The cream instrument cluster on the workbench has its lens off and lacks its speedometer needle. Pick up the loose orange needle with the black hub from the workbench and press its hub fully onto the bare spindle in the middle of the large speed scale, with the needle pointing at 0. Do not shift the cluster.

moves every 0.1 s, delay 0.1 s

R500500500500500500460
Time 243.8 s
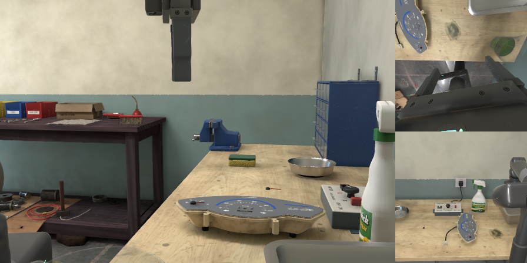C508 R492502376500600499508500400110e396438402

R502502505500497500460
R506504513500492500460
R511509525500485500500
R515513536500478500460
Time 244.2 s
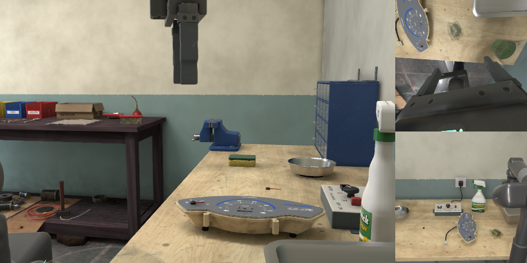C508 R494504379500600499516499401100e396438402

R518515543500473500460
R519516546500472500460
R520517547501472500460
R520517547501471500460
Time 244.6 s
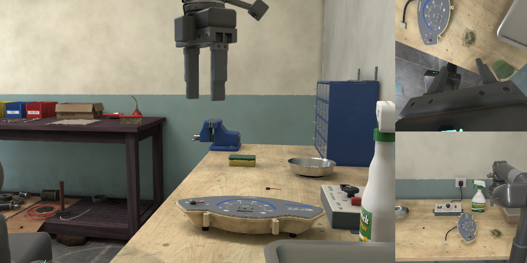C508 R502511398499600499553500415064e402438403

R520517546500471500464
R519516546500472500500
R519516546501472500500
R520516546501472499500
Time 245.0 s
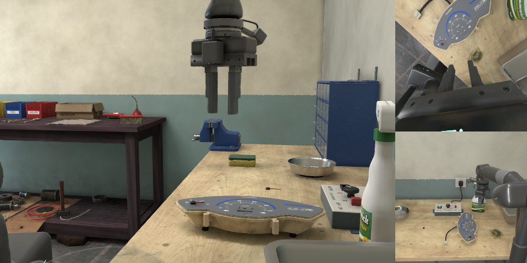C508 R511518418499600499584500446028e412439404

R520517546501472499500
R520517546500471500500
R519517546500471500500
R519516546501472499500
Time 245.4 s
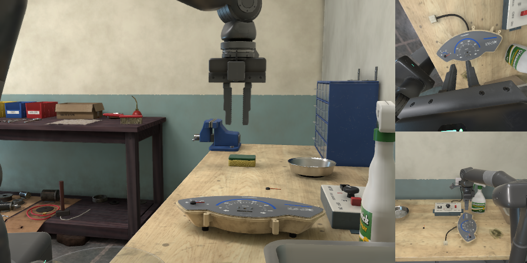C508 R519525436499600499598501481024e426442407

R519516546501472499500
R520517546500472500500
R520517547500472500500
R520517546501472500500
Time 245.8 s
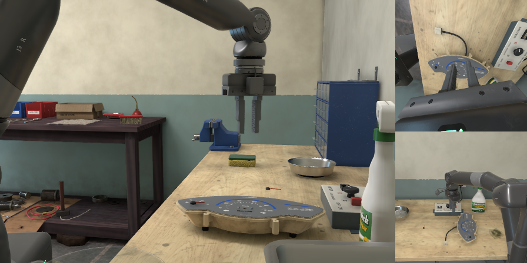C508 R527532456499600499597501524024e441449413

R519518545501472499500
R519520544501471499500
R519523543501471500500
R518527542500472500500
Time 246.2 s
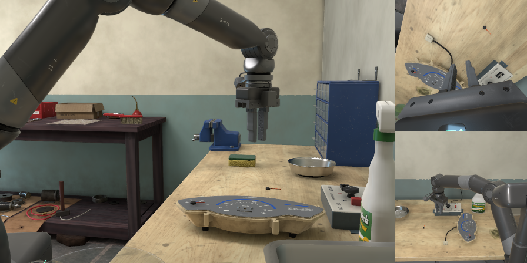C508 R537541478499600500574501567024e456459420

R517530539500472499500
R515534536501473499500
R513537529501477499500
R510538523500483499500
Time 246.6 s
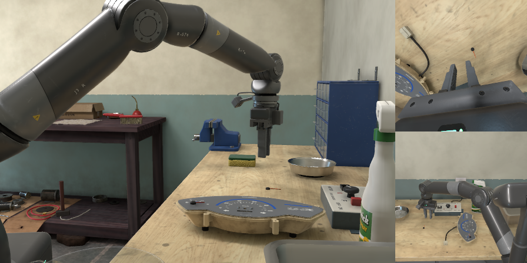C508 R544555495499600500541501591024e469473430

R507534516500490500500
R504528510501495500500
R503519505
R501511503
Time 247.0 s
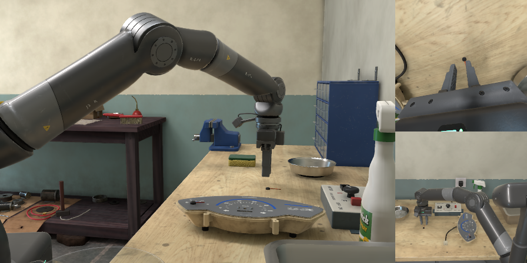C508 R547569501500600500528500596023e476484435

R501506501
hold
R500500500
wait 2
R500501500
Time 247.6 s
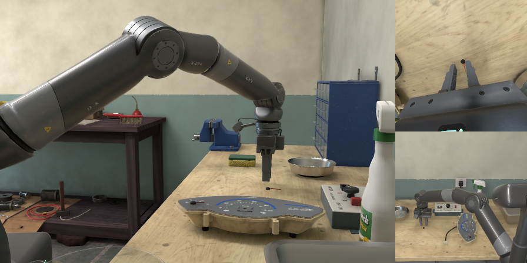C508 R547572502500600500528500596023e477485436

R502507501
R504513501
R503515501500501500500
R501513501
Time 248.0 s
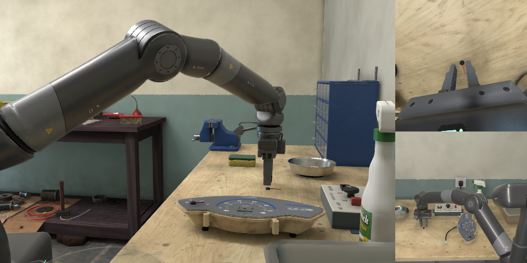C508 R548575502500600500528500596023e478487436

R500508501
R500503500
hold
hold
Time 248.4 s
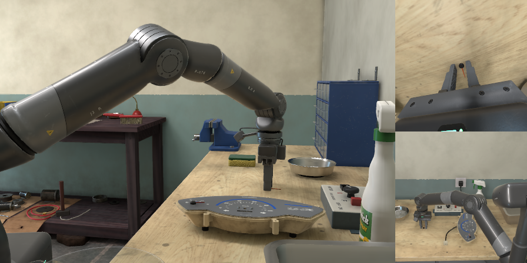C508 R548579502500600500529500596023e479489437

hold
R500499500500500500476
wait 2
R500500500
hold
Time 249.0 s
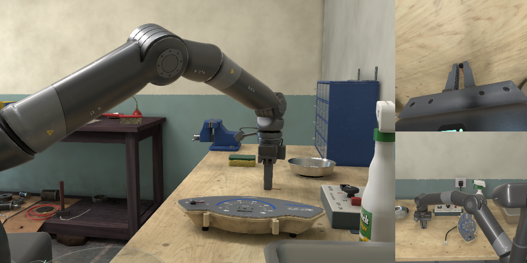C508 R549578502500600500529500596011e479489437

hold
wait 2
R500491499500502500500
R499480497500505500500
R498469493500516500500
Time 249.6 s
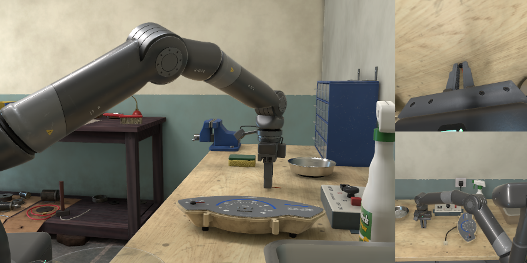C508 R549576502500600500531500595010e478488437

R496465490499527500500
R495465486499533501500
R493470482500535501500
R492476476500536500500
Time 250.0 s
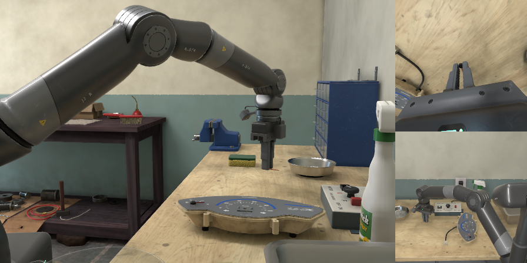C508 R547561497500600500566500575010e473480435

R490481472499536500500
R490487469500536501500
R489492468500536501500
R488496467500536500500
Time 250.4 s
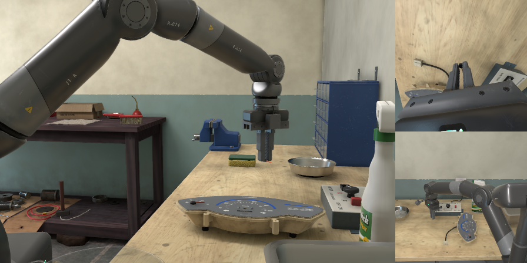C508 R542554485500600500596500529010e465469430

R488498466499536500500
R489500466499536501500
R489500467500536501500
R488500466500536500500
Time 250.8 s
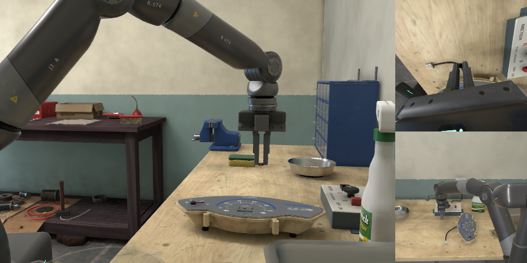C508 R537554470500600500597500475010e456460425

R488499466500536500500
R488499467500536501500
R488500467500536501500
R488500466499536500500
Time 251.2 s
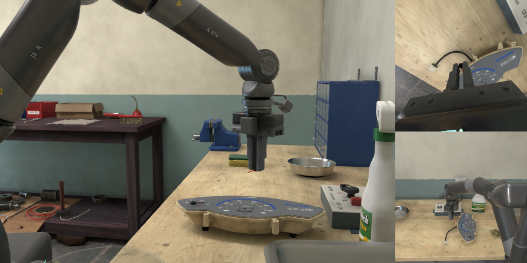C508 R532554455500600500570500428010e448454421

R489500466499535500500
R489501467500535500500
R489503467500535501500
R488506467500533501500
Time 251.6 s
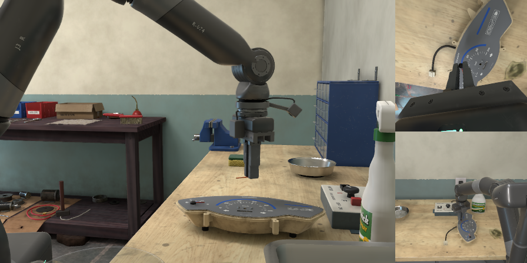C508 R528554442500600500529500404010e441450418

R489509469500528500500
R492513475499518500500
R494516483499508500500
R496514491500503500500
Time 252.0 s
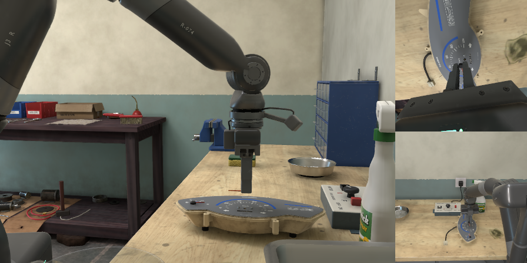C508 R523559429500600500488500401010e438448415

R499508496
R500504499
hold
hold
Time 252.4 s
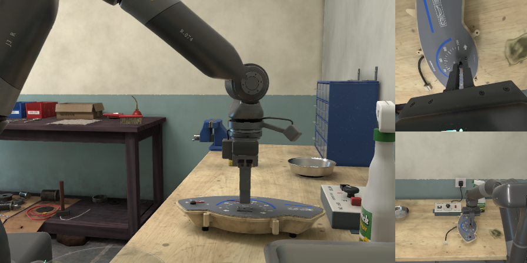C508 R522562427500600500486500401010e439448415

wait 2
R500503501
R501505501
R501506500
R500505500
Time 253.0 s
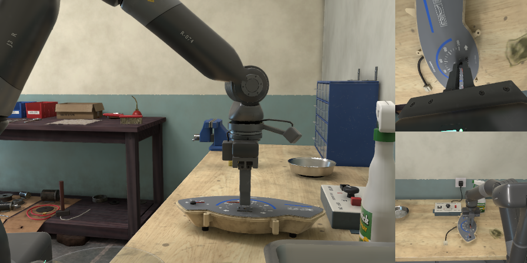C508 R522563427500600500487500401010e439448415

R499504500
R500504500
R500506500
R500509500
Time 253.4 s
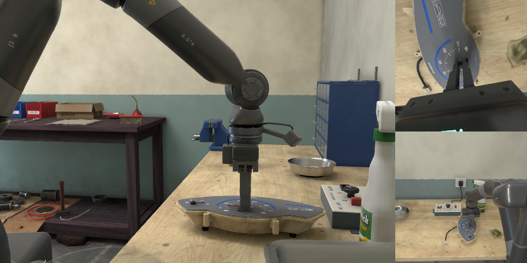C508 R522565427500600500487500401010e440449415

R499512500
R499515500
R499518500
R498519500
hold
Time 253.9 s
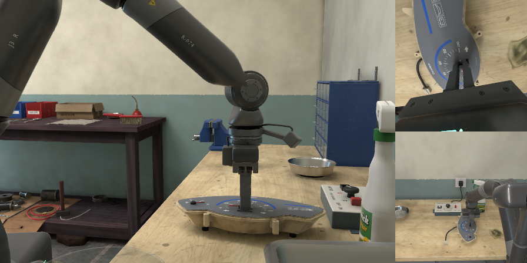C508 R522566427501600500487500401011e441449416

R498516500
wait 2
R498511500
R499507500
R499504500
R499501500500500501510
R500500500500500501508
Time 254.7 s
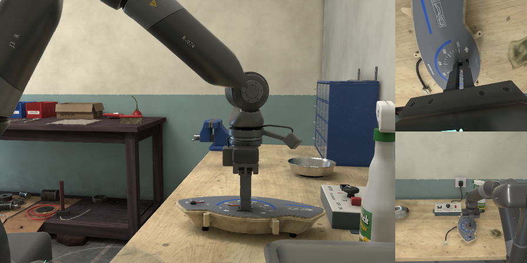C508 R522566427500600500487500401010e441449416

hold
R500500500
hold
R500496500
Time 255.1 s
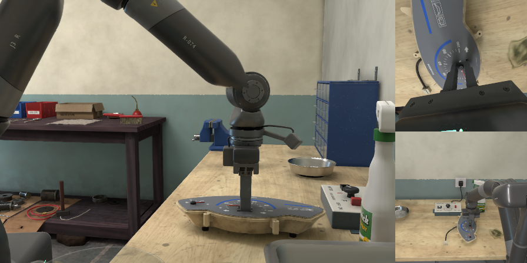C508 R522566427500600500487500401018e441449416

R500492500
R500492500
R499495500
hold
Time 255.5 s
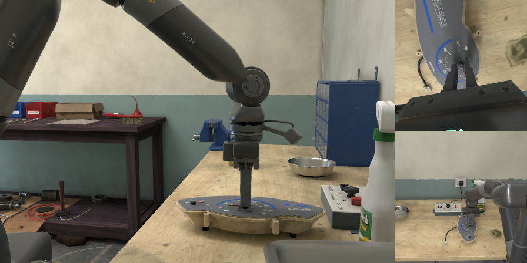C508 R522563427500600500487500401018e440449415

hold
hold
R500500500500500500482
hold
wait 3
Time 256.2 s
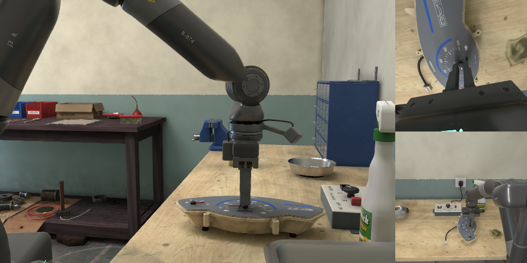C508 R522563427500600500487500401007e439448415

hold
R500501500
R500502500
R500503500
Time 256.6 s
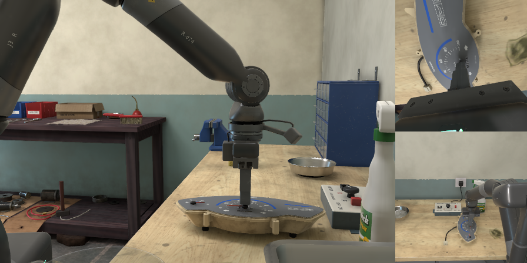C508 R522563427500600500487500401000e440448415

R500503500
R500504500
R500507500
R500510500
R499514500
R499516500
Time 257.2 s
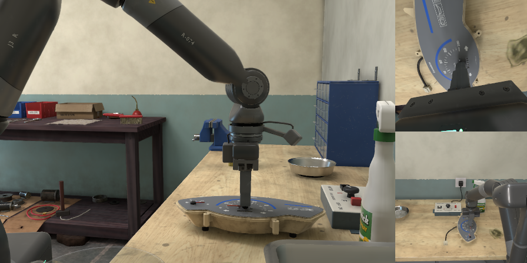C508 R522564427500600500487500401000e440449415

R499518500
R499519500
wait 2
R499513500
R499508500
R500504500
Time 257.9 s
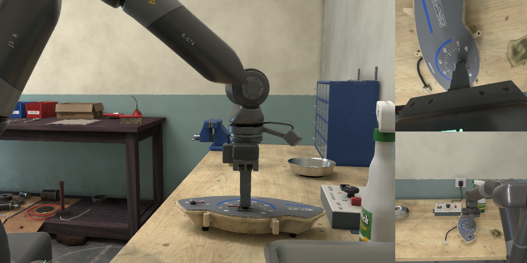C508 R522564427500600500487500401000e440449415

R500501500500500500540
R500496500500500500540
R500490500500500500540
R500478500500500500540
R500469500500500500540
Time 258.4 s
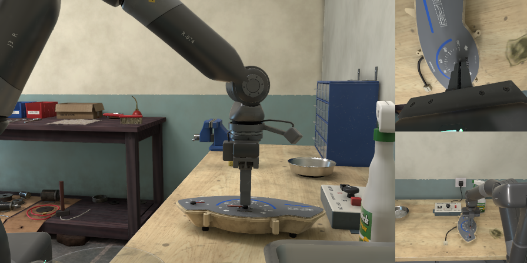C508 R522563427499600500487500401004e439448415

R500466500500500500540
R500469500500500500534
R500476500
R500483500
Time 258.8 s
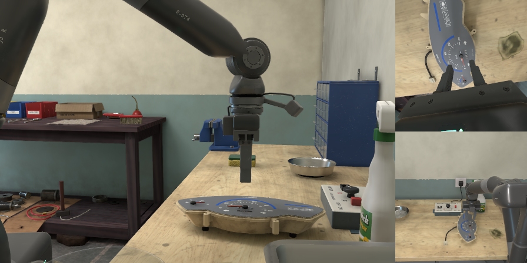C508 R522551427500600500486500401040e433446413

hold
R500497500
hold
hold
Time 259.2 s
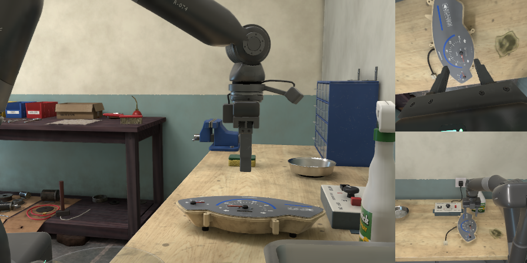C508 R522545427500600500486500401060e432445413

hold
hold
hold
hold
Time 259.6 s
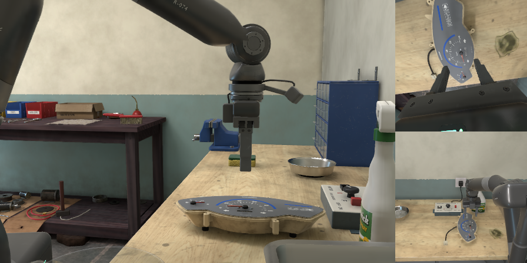C508 R522545427500600500486500401060e432445413

hold
hold
hold
hold
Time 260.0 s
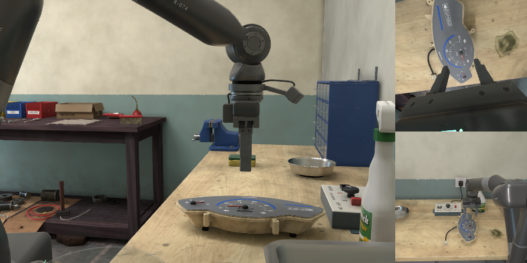C508 R522545427500600500486500401060e432445413

done
